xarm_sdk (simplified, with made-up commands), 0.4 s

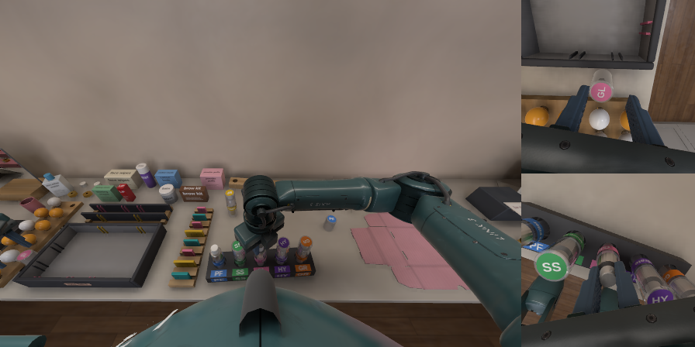R 331 0 954, 2 0 -100, 60 -80 1, 18. L 326 687 924, 0 1 -100, -98 20 1, 48. Base. Head 0 41. Camera 111 0 1408, 75 0 -66, 0 -100 0
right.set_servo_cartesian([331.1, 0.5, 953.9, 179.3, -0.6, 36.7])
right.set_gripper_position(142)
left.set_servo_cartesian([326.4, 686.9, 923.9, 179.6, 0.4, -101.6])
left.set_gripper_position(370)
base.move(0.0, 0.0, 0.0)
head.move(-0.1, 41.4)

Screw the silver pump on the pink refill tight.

right.set_servo_cartesian([331.7, -0.8, 940.7, 179.8, -0.7, -11.0])
right.set_gripper_position(96)
left.set_servo_cartesian([327.6, 687.1, 923.5, 179.5, 0.4, -101.6])
base.move(0.1, 0.1, 0.0)
